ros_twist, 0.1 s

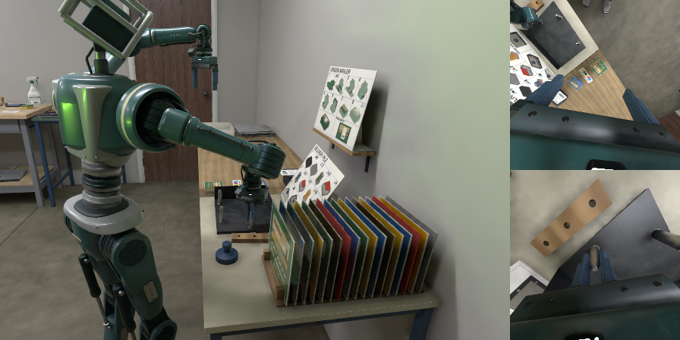R 412 -263 57, -1 0 -100, -33 94 0, 17. L 503 89 515, 0 0 -100, 0 100 0, 110. Base. Camera -432 -952 651, 73 59 -34, 64 -77 4

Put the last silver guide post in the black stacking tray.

right_twist: {linear: {x: 0.000, y: 0.000, z: 0.000}, angular: {x: 0.00, y: 0.00, z: 0.00}}
right_gripper: {position: 0.040}
left_twist: {linear: {x: 0.000, y: 0.000, z: 0.000}, angular: {x: 0.00, y: 0.00, z: 0.00}}
left_gripper: {position: 0.110}
cmd_vel: {linear: {x: 0.000, y: 0.000}, angular: {z: 0.00}}
